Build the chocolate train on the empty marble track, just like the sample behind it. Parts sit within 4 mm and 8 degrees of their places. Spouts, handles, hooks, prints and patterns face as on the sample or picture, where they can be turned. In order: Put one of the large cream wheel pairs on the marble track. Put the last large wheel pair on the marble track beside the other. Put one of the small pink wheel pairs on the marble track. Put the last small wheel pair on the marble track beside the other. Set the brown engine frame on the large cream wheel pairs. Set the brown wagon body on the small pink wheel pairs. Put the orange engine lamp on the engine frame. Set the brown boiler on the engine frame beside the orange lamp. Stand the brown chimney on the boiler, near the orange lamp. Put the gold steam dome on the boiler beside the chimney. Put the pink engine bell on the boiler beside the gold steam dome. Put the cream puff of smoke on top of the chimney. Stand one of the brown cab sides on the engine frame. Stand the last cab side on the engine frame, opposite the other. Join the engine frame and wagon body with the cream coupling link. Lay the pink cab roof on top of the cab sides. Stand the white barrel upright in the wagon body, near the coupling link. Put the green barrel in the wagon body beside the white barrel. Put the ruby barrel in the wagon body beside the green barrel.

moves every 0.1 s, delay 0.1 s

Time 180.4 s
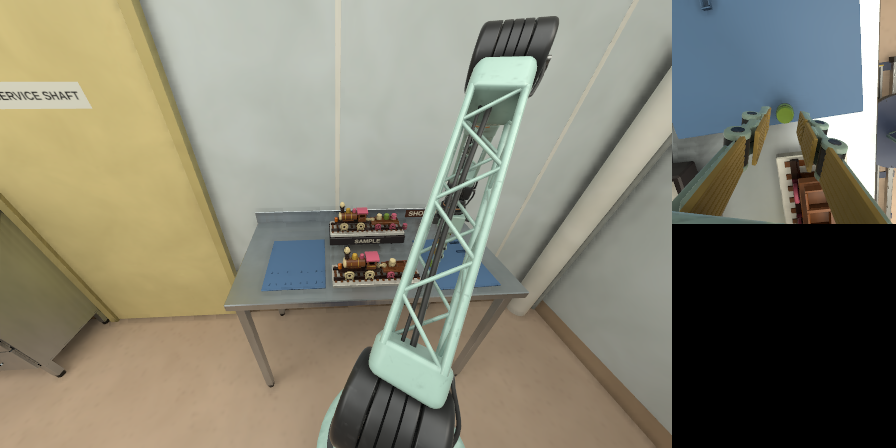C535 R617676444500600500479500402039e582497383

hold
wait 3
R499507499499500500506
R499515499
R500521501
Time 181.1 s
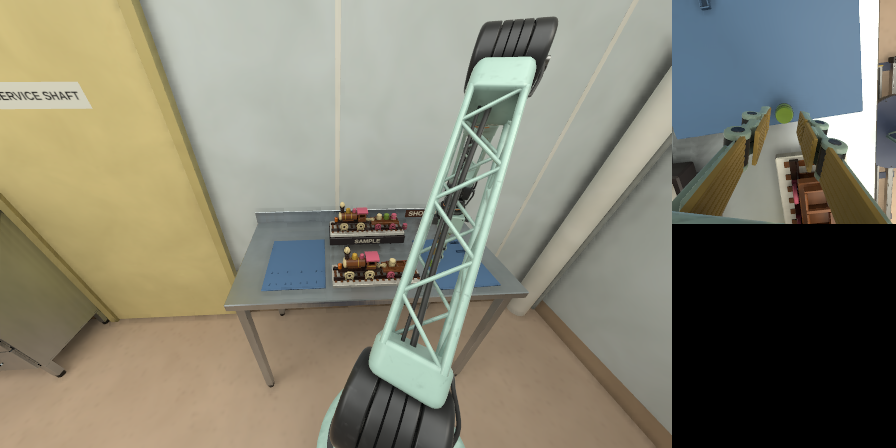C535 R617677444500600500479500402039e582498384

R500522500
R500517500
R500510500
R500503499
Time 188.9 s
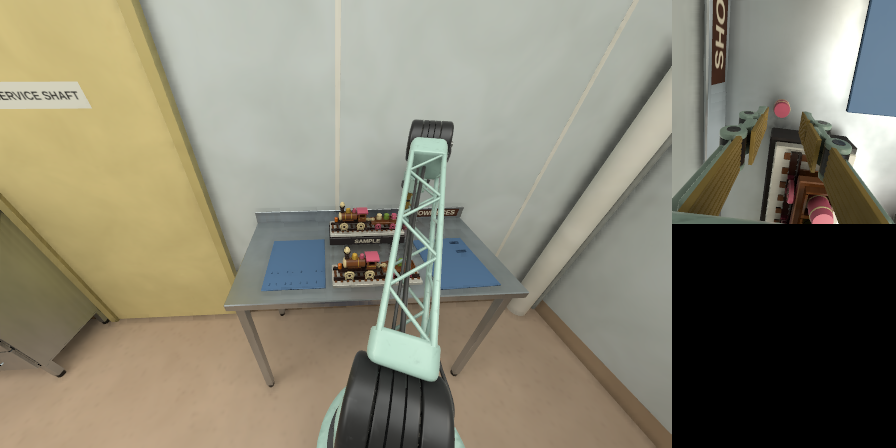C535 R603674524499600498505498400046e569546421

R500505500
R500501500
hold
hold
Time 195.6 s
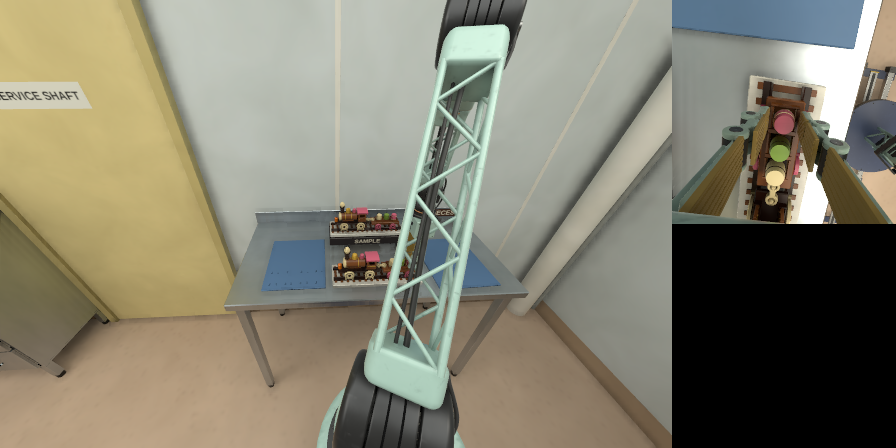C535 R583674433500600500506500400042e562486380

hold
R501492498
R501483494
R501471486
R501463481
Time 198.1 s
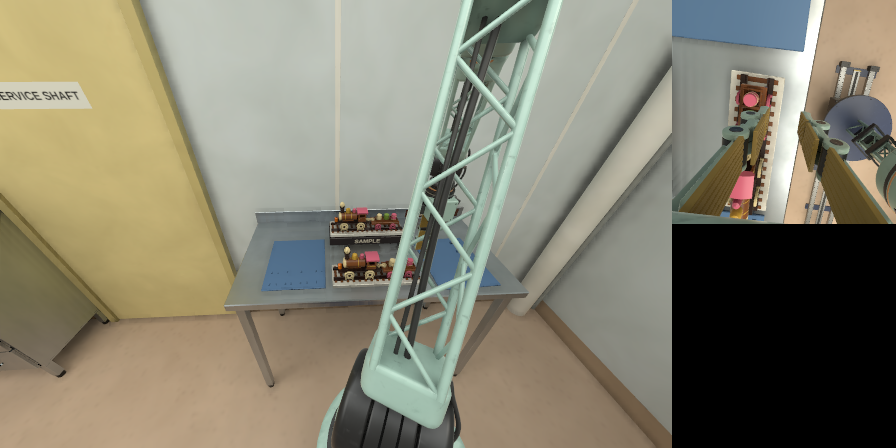C535 R584644415500600500506500400042e555465351

done
